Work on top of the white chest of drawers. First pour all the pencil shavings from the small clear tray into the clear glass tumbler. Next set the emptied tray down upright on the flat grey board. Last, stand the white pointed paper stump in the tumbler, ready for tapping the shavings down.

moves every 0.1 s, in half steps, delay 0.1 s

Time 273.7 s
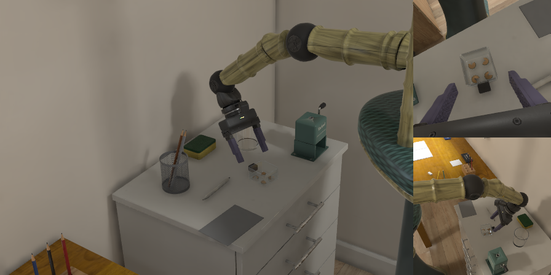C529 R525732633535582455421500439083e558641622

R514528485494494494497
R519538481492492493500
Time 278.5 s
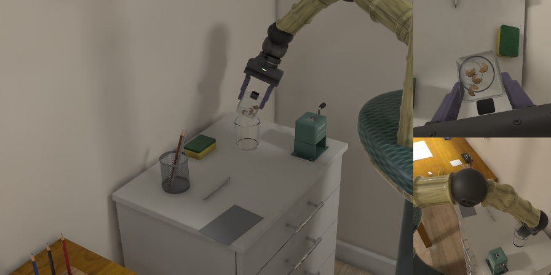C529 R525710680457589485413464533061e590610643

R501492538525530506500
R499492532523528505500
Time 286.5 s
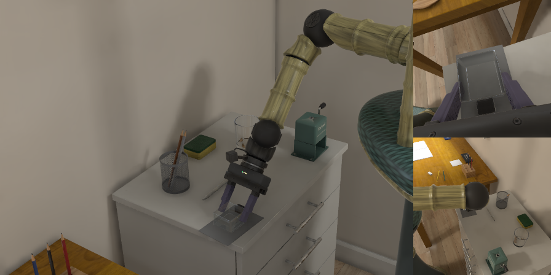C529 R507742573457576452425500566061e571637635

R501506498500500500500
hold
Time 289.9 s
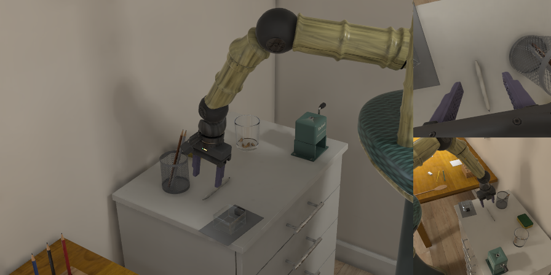C529 R491733606487599509420485557064e536614569

hold
R500522500500500500462
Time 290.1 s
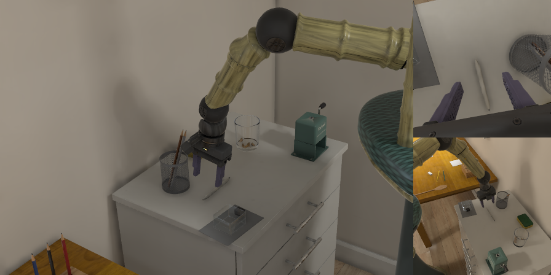C529 R491733606487599509420485558064e536614570

R500546500
R498552499
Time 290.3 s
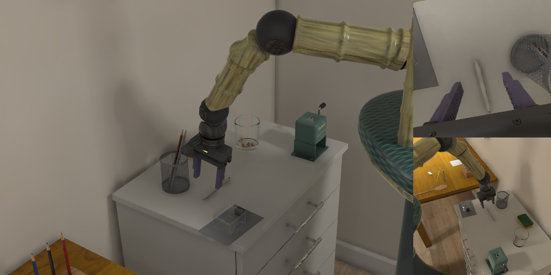C529 R491737606488599509420485558064e536616570

R499544497
R499534497
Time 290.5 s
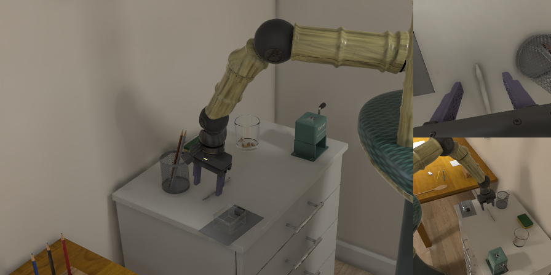C529 R491742606488599509420485558064e535621571

R501528498
R500514500
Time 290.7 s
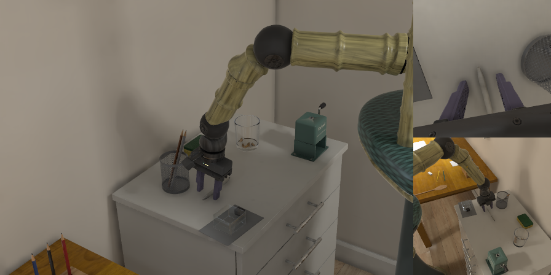C529 R491746606487599509420485558035e535625571

R502504501
hold
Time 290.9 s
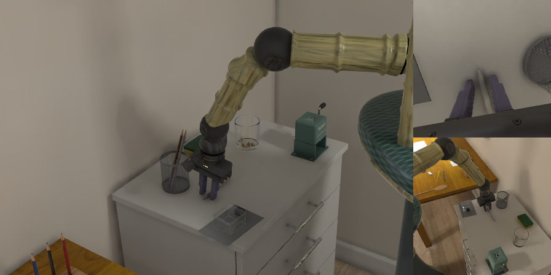C529 R491747606487599509420485558026e535626571

R502504501500500500481
hold
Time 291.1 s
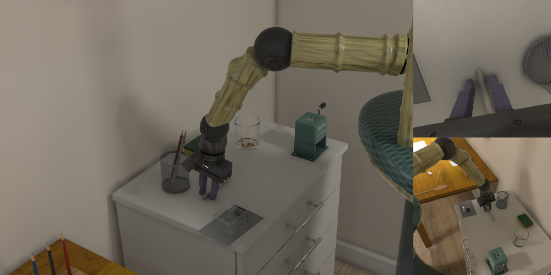C529 R491747606488599509420485558016e535626572

hold
R500500500
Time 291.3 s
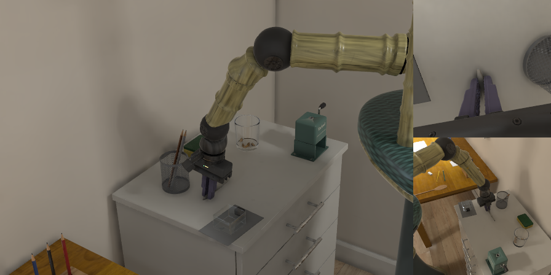C529 R491747606487599508420485558009e535626572

R500488500
R500468500
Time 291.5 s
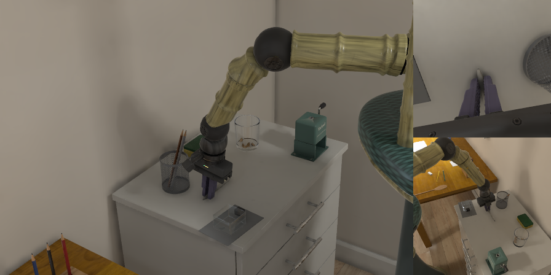C529 R491747606487599509420485558009e535626572

R498448499
R499440497
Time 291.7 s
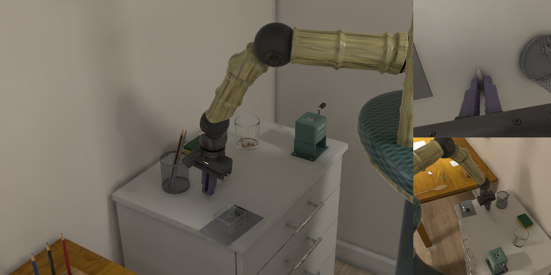C529 R491743606487599509420485558009e535623571

R501452498
R500476500
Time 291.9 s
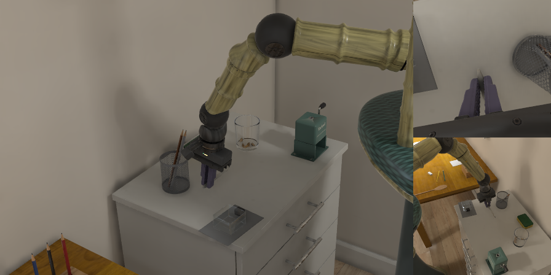C529 R491736606487599509420484558009e536618570

hold
R500500500
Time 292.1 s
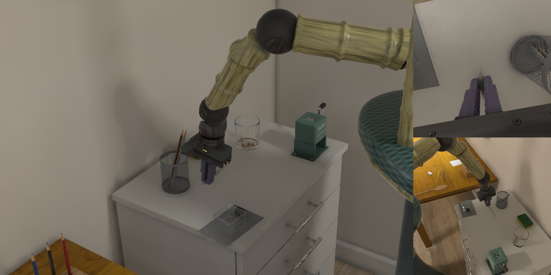C529 R491734606487599509420485558009e536615570

R502500501
R505484510498500503500
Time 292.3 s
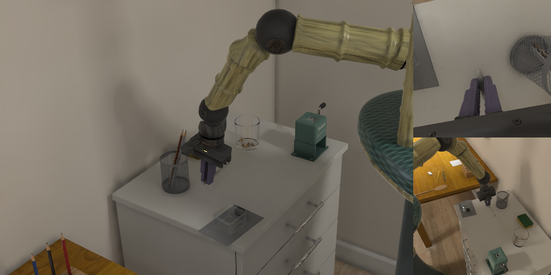C529 R491734606487599509420485557009e536615570

R509456524489502510500
R515438542481506516500
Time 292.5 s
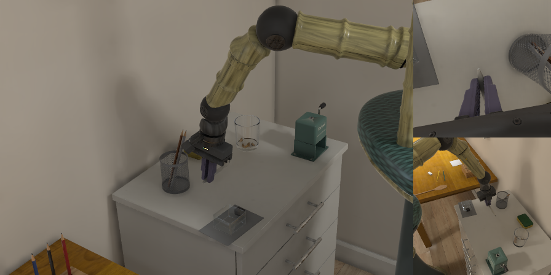C529 R491732607486599507420484558009e537614571

R521434555476508520500
R522440560474508524500
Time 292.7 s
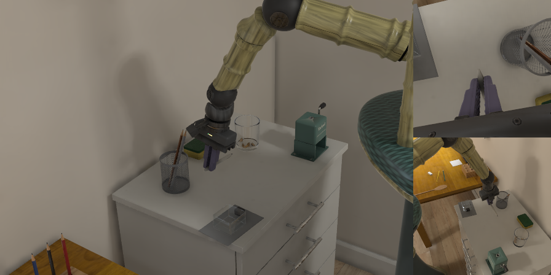C529 R493725613479598500423483561009e541606582

R522444560471508525500
R522448560471506525500
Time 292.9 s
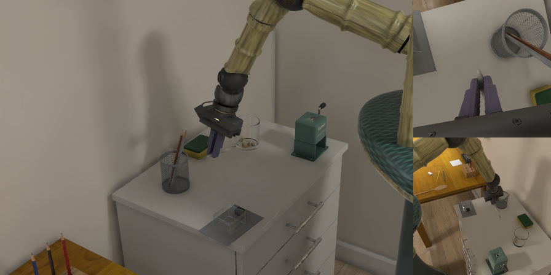C529 R496719619470595491426483565009e548599596

R521452562471506525500
R521454562471508525500e580498593
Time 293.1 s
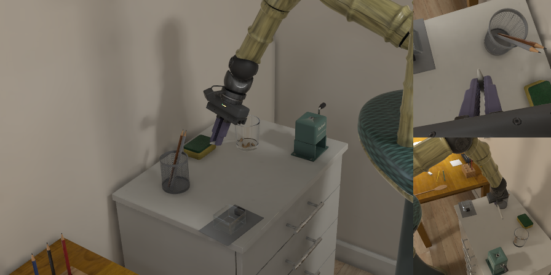C529 R498713626461590482429483569009e557596610

R523454563473508526500e575506581
R522456560473508526500
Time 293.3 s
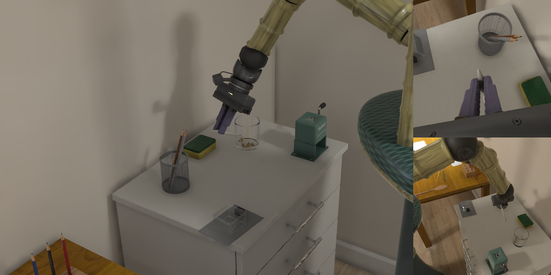C529 R500708633452584474433484573009e566596621

R522458560471508525500
R523462566471508525500
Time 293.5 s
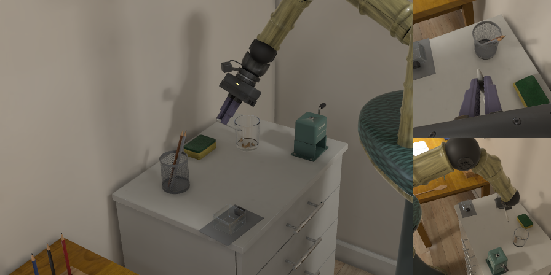C529 R503703639444576468437485576009e574597628

R524464568473508526500
R523466566473508526500
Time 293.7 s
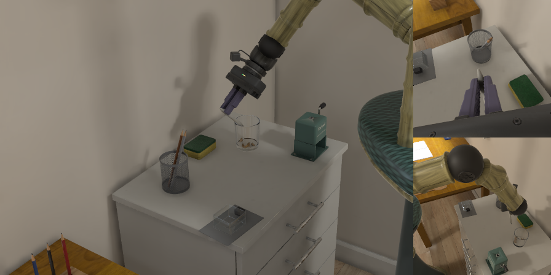C529 R505699647436567462440488579009e581600635

R523468563471506525500
R522472565472506523500
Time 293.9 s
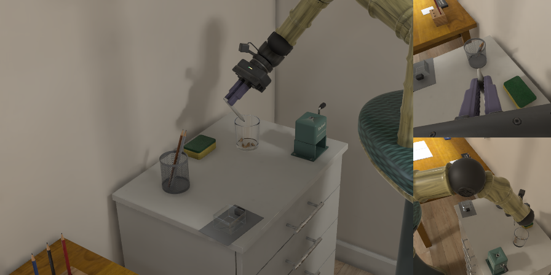C529 R508695654429556458444491582009e587605640

R522478565474508524500
R522496560474508524500
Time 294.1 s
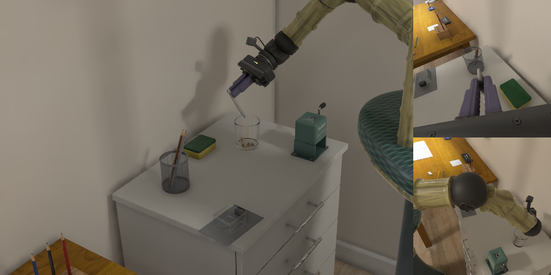C529 R510692662424545454446495584009e592611645

R520524552478506522500
R512556535485504514500
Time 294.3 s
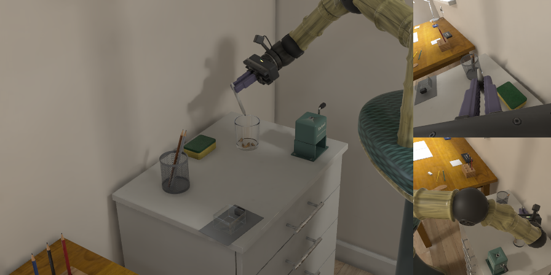C529 R513693668419534452449498586009e597620648

R503580514491502506500
R499584502
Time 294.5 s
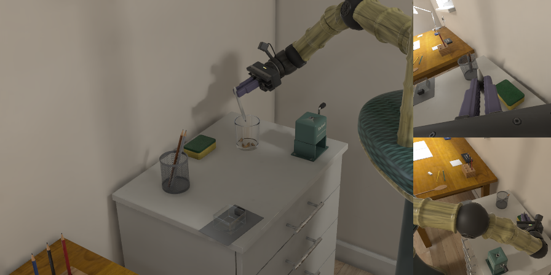C529 R514700672417528452450500586009e598632650

R497576498
R500562496
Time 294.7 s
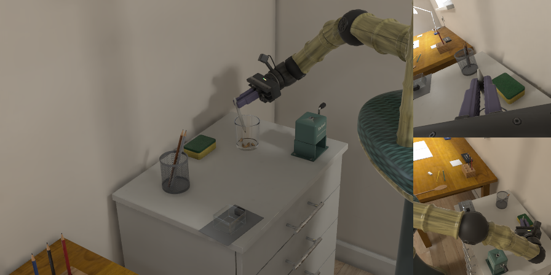C529 R514709672417527451450501586009e597642649

R499548497
R498532499
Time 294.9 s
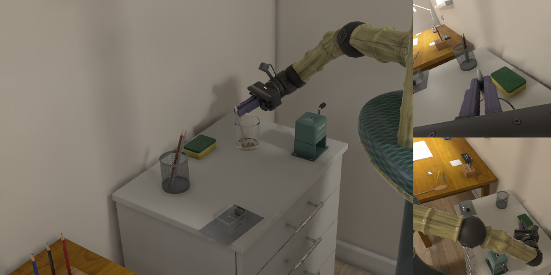C529 R514715671417528452450500586009e597650647

R497514498
hold
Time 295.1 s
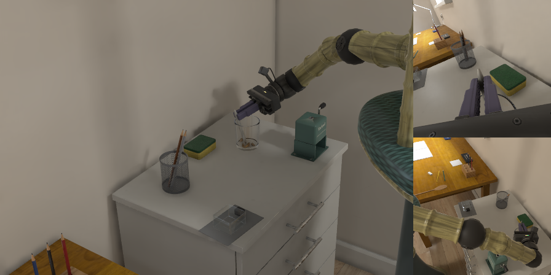C529 R514717671417527452450500586008e596655646

hold
R500508500501502498532
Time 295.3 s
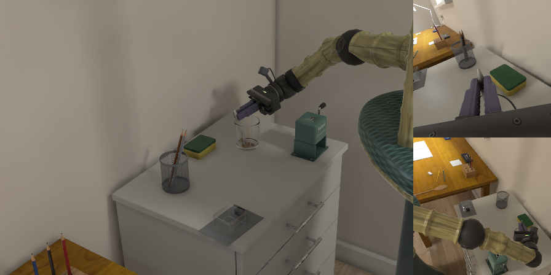C529 R514717671417527452450500586008e596655646

hold
hold
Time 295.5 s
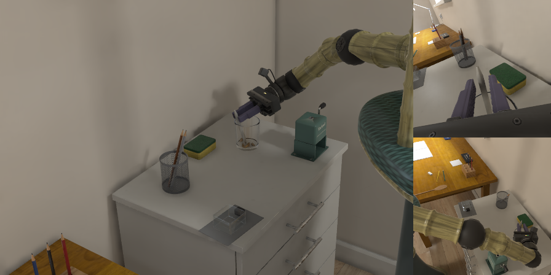C529 R514719671417528452450500587033e596655646

R501496498
R504494498500500500504
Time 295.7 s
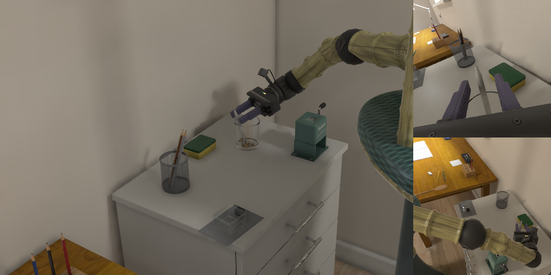C529 R514719671417528452450500587040e596655646

R519490511
R535482523500500500533
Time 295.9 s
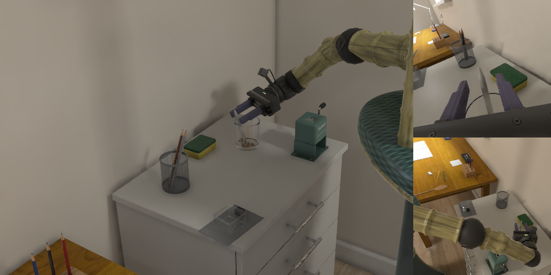C529 R514718671417528452450500587044e596655646

R546464528
R547450526500500500540
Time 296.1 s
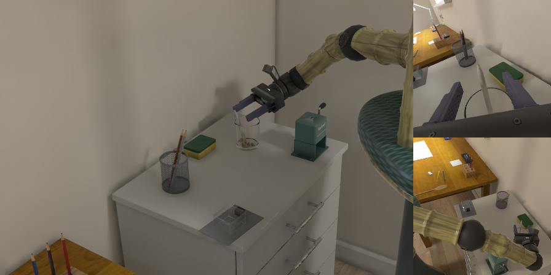C529 R519716674417528452450500587076e598653648

R543442526500500500533
R537440520
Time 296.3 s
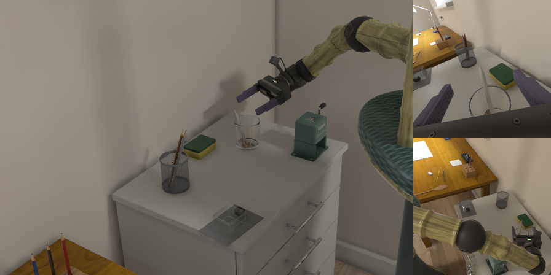C529 R524710677416528452451500587108e602648650

R528444515
R522452511
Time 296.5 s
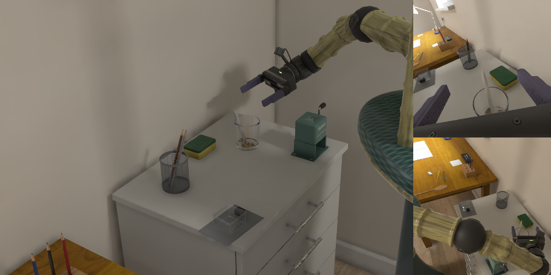C529 R527703679417528452450500587110e605641652

R509472505e503476502
R502490501e496492500
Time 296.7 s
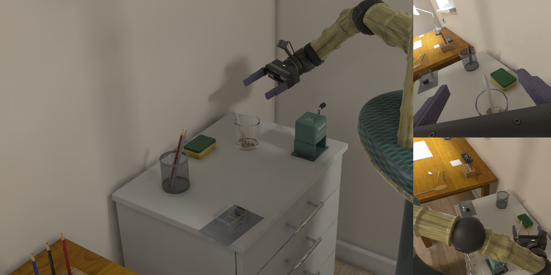C529 R530699680417528452450500587110e607636653

Re494498499
hold
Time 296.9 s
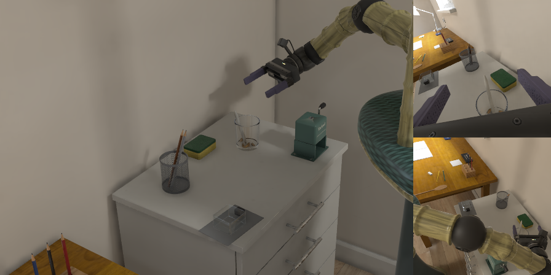C529 R529698681417528452450500587110e607635653

hold
hold
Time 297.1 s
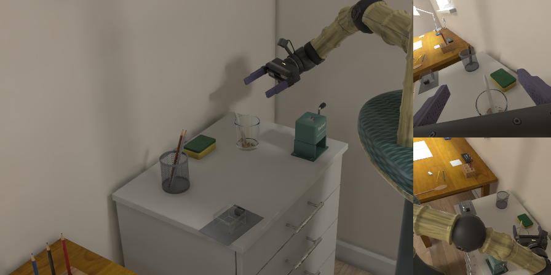C529 R530698680417528452450500587110e607635652

R500500500
R498500499
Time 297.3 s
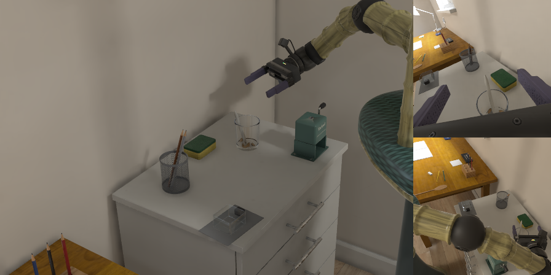C529 R530698680417528452450500587110e607635652

hold
R498498499
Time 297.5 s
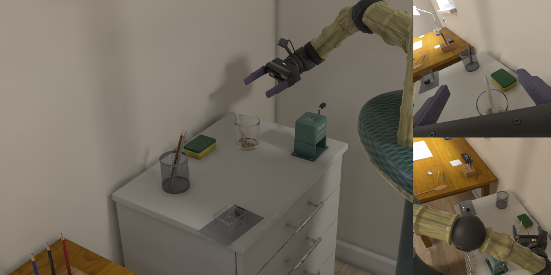C529 R530698680417528452450500587110e607635652

hold
hold
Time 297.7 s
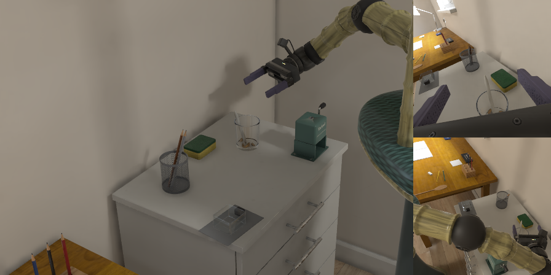C529 R529698680417528452450500587110e606635652

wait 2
R502500501
hold
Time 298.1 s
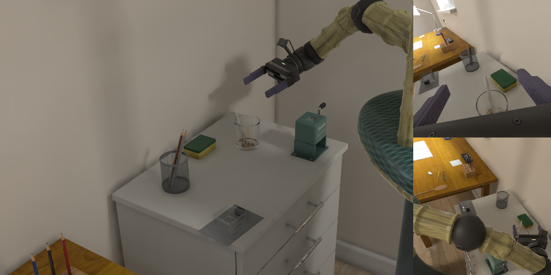C529 R529698680417528452450500587110e606635652

hold
hold
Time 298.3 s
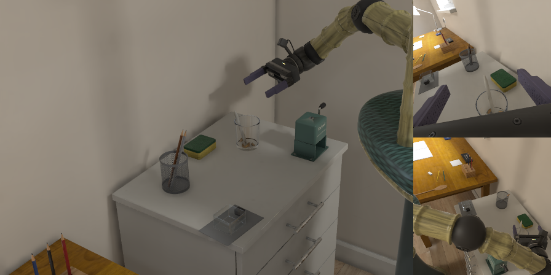C529 R529698681417528452450500587110e606635652

R500498496
